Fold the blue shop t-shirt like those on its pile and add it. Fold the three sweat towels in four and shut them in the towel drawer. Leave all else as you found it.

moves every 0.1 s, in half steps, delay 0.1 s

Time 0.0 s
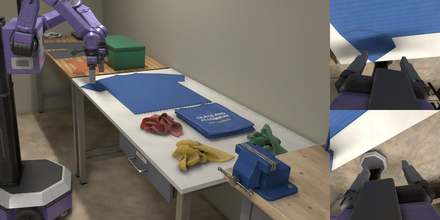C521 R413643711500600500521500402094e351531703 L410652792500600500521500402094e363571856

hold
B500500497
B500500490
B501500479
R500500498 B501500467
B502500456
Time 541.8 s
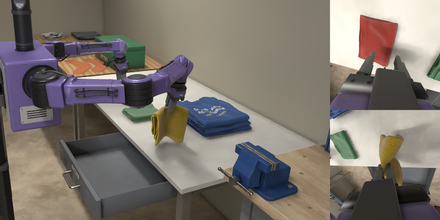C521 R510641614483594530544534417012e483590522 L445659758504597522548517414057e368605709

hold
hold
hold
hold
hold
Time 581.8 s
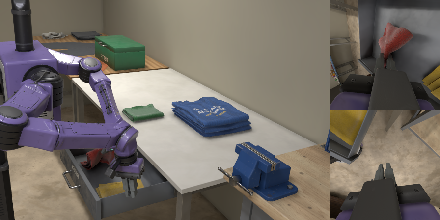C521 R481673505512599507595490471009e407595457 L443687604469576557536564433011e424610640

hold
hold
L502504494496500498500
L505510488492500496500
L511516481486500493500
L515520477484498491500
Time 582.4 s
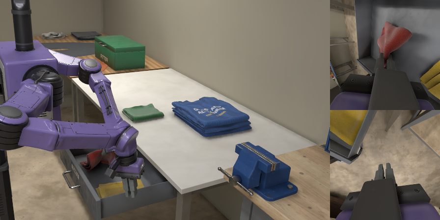C521 R481673505512599507595490471009e407595457 L444689602471579554537561430011e423612640

L517522473479498489500
L517524471477498487500e491530520
L517524471477500487500e491532518
L515524471477500487500e489532523
L515524471477500485500
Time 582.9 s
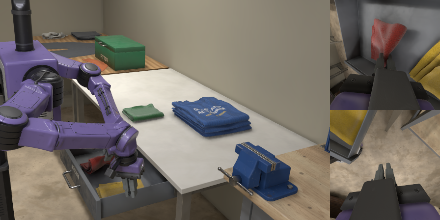C521 R481673505512599507595490471009e407595457 L447693596477588541542547422011e422617643

L515526471475498485500
L515526471475498485500
L515526471473498485500
L515526471475498485500e485530521
L517526471475498485500
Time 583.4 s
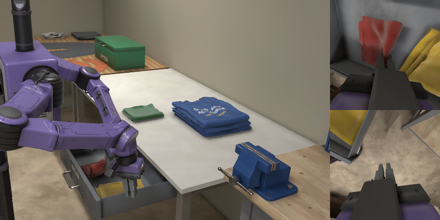C521 R481673505512599507595490471009e407595457 L451699590487596525547528416011e419622647

L517524471477498487500
L517522471477498487500
L517520471479498489500
L517518471484498491500
L517516469488498493500e492520490
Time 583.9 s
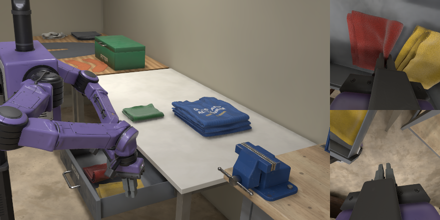C521 R481673505512599507595490471009e407595457 L454704584494599510550512414011e417627649

L515512469490500494500
L513510473
L509506480496500496500
L505504488
hold
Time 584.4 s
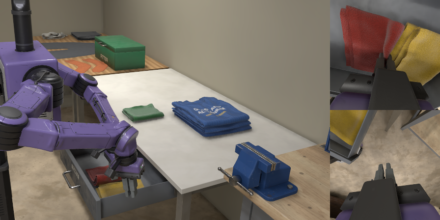C521 R481673505512599507595490471009e407595457 L456705579497600506550507414011e417629646

hold
L500500500498500500500
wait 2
L506496494496500502520
L509490486492500504535
L513478477488500505500
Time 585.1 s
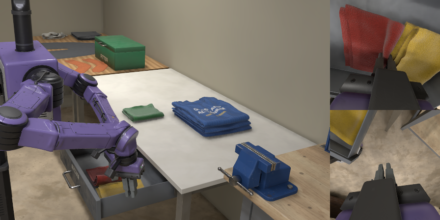C521 R481673505512599507595490471009e407595457 L457705579496600504551506414042e417629645

L515468475486500505500
L515460479488500503500e504492498
L511456485492500500503e504490504
L506454496e504488510
L502452504498500500500
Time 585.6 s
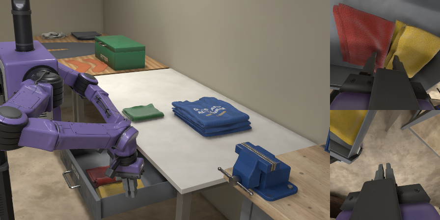C521 R481673505512599507595490471009e407595457 L460698574494600497550500414049e418627645

L500454510
L501454514
L501456518502498500500
L501458520504500500500e505478520
L499460522506500500500e503480520
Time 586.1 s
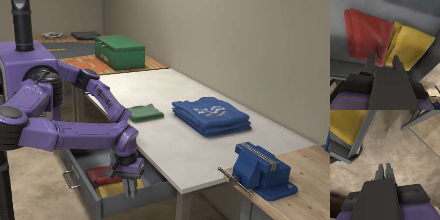C521 R481673505512599507595490471009e407595457 L460689577494600496551500414049e419622650

L499462524506500500503
L499462528506500498500
L499462530
L500462534504500498500
L498464536504500500500e499478530
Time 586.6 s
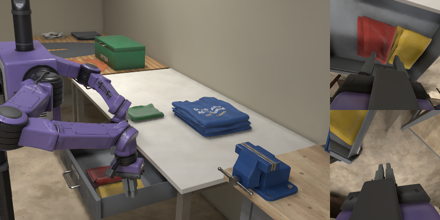C521 R481673505512599507595490471009e407595457 L460681582496600500551502414052e420617655

L498466540506500500500e497480530
L498468542506500500500e497480530
L498470544506500500500e496478534
L498472544e494478536
L498476540504500500500e493482530
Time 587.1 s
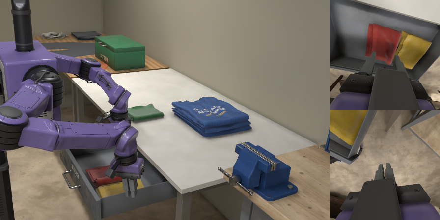C521 R481673505512599507595490471009e407595457 L460674591496600504551505414052e419613662

L497482530
L499488518
L500494510502500500500
L500498504
hold
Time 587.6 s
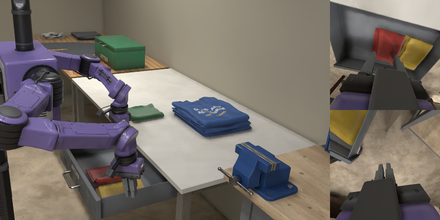C521 R481673505512599507595490471009e407595457 L459671596497600505551506414052e418611665

hold
L503490520502500500500
L508478542504500500500
L513466571506502500500e486476543
L516458589508502500500e480474551
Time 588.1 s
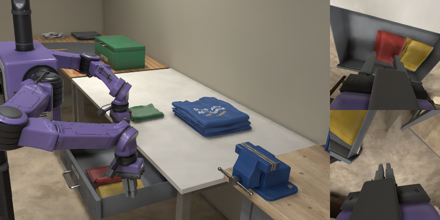C521 R481673505512599507595490471009e407595457 L460668601497600507551508414052e417608668

L521456601508502500500e477472555
L523458605510502500500e475470553
L523464605510502500500e474472549
L525470607510502500500e474476545
L527478607510502502500e472488541
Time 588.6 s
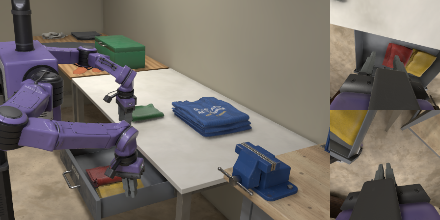C521 R481673505512599507595490471009e407595457 L465660622498599513549513414052e412603679

L527484609e474492537
L529490609506500504500e474500533
L529494609506500504500e473502531
L531494609506500504500e477504525
L533496609506502504500
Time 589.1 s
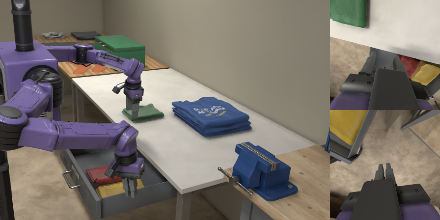C521 R481673505512599507595490471009e407595457 L471657645496598518548518414052e407602686

L535498608504502504500
L537498608504502504500
L539498606504500504500e494504504
L539500604504500504500e504510496
L541510598504500506500e509518486
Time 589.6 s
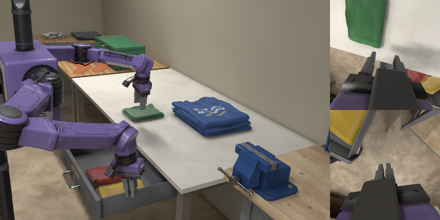C521 R481673505512599507595490471009e407595457 L479657667493598520547521414052e405603688

L543522594504500508500
L538528576504500508500
L529526559
L518518533
L509510516502500500500
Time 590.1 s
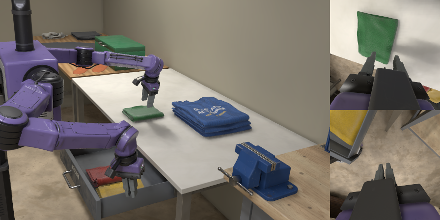C521 R481673505512599507595490471009e407595457 L485661683488597522546525415052e409605683

hold
L500500500
hold
hold
L500508498
L502516498
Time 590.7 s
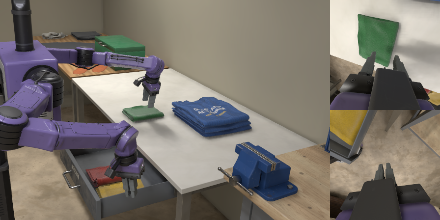C521 R481673505512599507595490471009e407595457 L486662683488597523546526415052e409605682

L502528496
L504536494500502500500
L504540494
L502540496e504524490
L500540500
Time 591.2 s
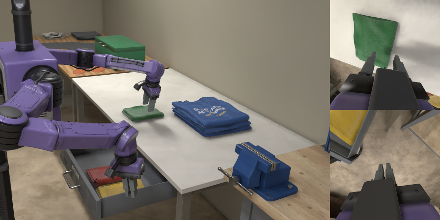C521 R481673505512599507595490471009e407595457 L486668682488597523545526415052e410608680

L500542500
L500542502
L500540500
L500534500
L500524500
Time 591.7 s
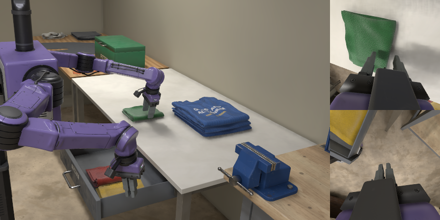C521 R481673505512599507595490471009e407595457 L486677682488597523545526415052e410612679

L498516502
hold
hold
L500500500
hold
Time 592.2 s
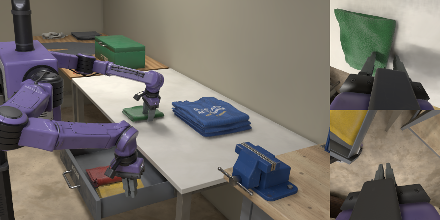C521 R481673505512599507595490471009e407595457 L486679682488597523545526415052e410613678

hold
L500502500
L500508500
L498512502
L498512502
L498512504
L498510504
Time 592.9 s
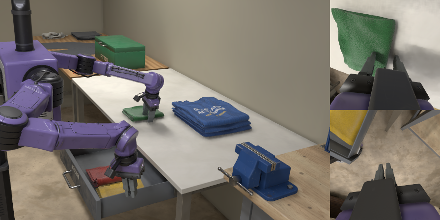C521 R481673505512599507595490471009e407595457 L486681682488597523545526415052e410613678

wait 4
L498508502
hold
hold
hold
L498508504500500502496
hold
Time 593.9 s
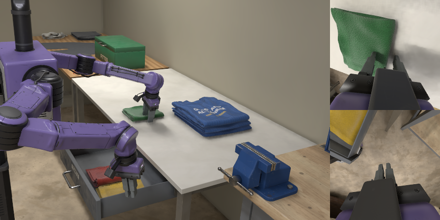C521 R481673505512599507595490471009e407595457 L486681682489597523545525415051e410613678

L496506506500500502494
L496506508
L496504508502500500495
hold
L496504506500500500494
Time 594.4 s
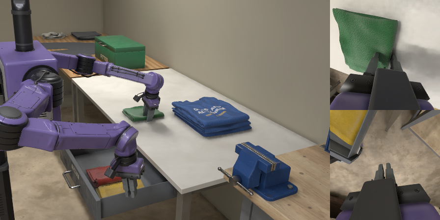C521 R481673505512599507595490471009e407595457 L486681683488597523545526415037e410613679

L496506508
L496506506498500500495
L496506506
L496506506500500500493
L496506508
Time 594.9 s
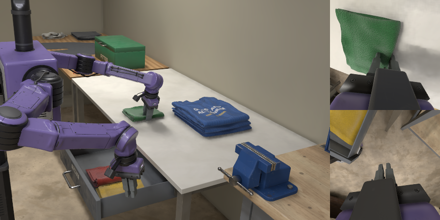C521 R481673505512599507595490471009e407595457 L485681684488597523545526415023e410613679

L498506506500500500493
L498506506
L498508506498500500490
L496508506
L496508506
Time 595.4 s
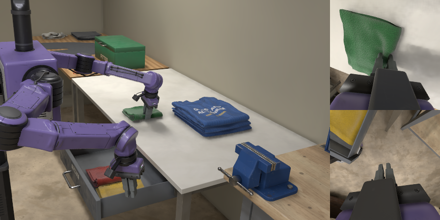C521 R481673505512599507595490471009e407595457 L485681685488596523545526415016e409613680

L496506508
L496506508500500500492
L496508508
L496508508
hold
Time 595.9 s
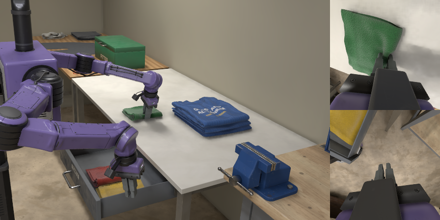C521 R481673505512599507595490471009e407595457 L484681686488596523545526415016e409613681

L498506504
hold
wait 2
L498490504
L496478506500498500500
L494460508
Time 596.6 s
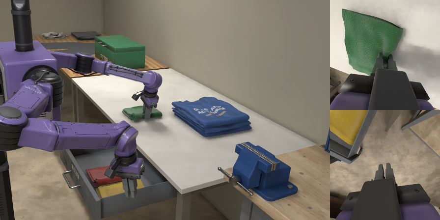C521 R481673505512599507595490471009e407595457 L484680687488596523545526415016e408612682

L492446510500498502500
L492432508502500502500e495474516
L490430508502504502500
L488428511504506502500
L485430511504510504500
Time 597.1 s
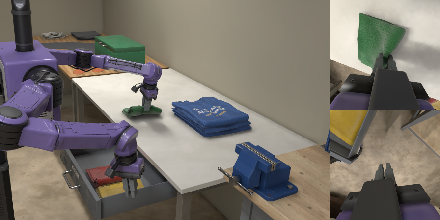C521 R481673505512599507595490471009e407595457 L482668689487596524545527415015e406607686

L482430509504510504500
L482434503504512504500e481470521
L482434495504518502500e479472523
L479434487502526502500e479478523
L477434479502532502500
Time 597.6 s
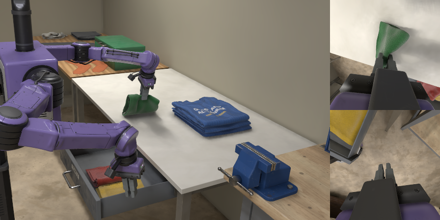C521 R481673505512599507595490471009e407595457 L479654689489595528536531412015e402600691

L475434471500534500500
L474440463502534500500
L472446459502532500500
L474458457502534502500
L476470459500536502500e485494513
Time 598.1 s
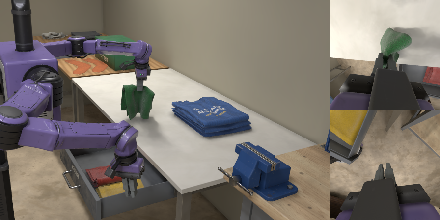C521 R481673505512599507595490471009e407595457 L474641683496595532514532406015e397594695

L478480459500538502500e486502511
L480486459500540500500e486506511
L482488455502540500500e488510511
L482490453502542500494
L484490451502542500494
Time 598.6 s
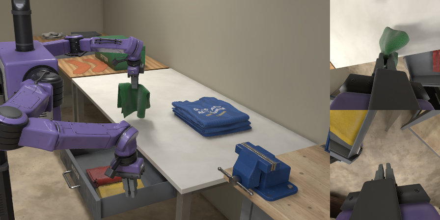C521 R481673505512599507595490471009e407595457 L470637674505595532487533406011e394595698

L484492449500542500495
L485492447500542500495
L485494447500542500495
L485494447500542500500e502516498
L487496447500542500500
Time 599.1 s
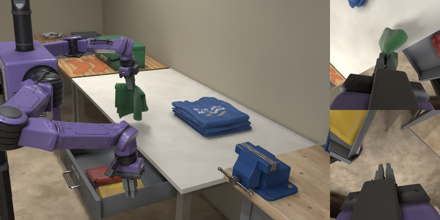C521 R481673505512599507595490471009e407595457 L466636663515594530460533415010e393597698

L487496447500542500500
L487498447502542500500
L489498446502542500500e508518494
L489498444502542498500e508526492
L489500444500542498500
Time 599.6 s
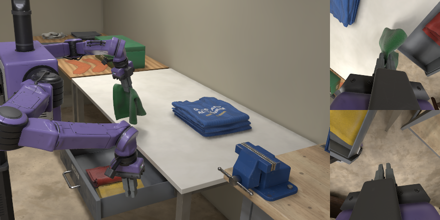C521 R481673505512599507595490471009e407595457 L464635652523594525436534431010e395601697

L491500444500542498500
L491500444500544498500
L491500442500544498500
L493498442500544498500e513524485
L493498442500542498500e513526485
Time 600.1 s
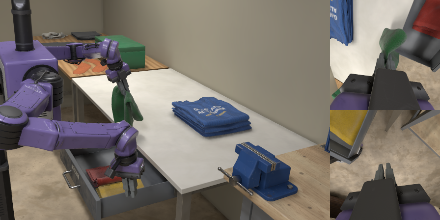C521 R481673505512599507595490471009e407595457 L462635640531594517419535453010e396605695

L493500442502542498500e515526483
L493500442502542498500e515526481
L493500442502542498500e515524481
L493500442500542498500e513528481
L493500444500542498500e515528477
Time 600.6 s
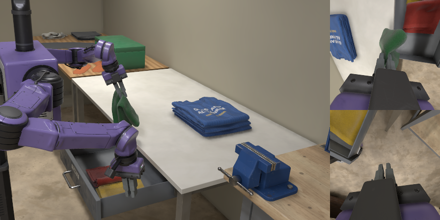C521 R481673505512599507595490471009e407595457 L461635628536593507409537480010e400611691

L491498444500544498500e515528475
L491500446500544498500e513530475
L491500446500544496500e509530480
L491504446498542496500e509532476
L491504444498542496500e509534474
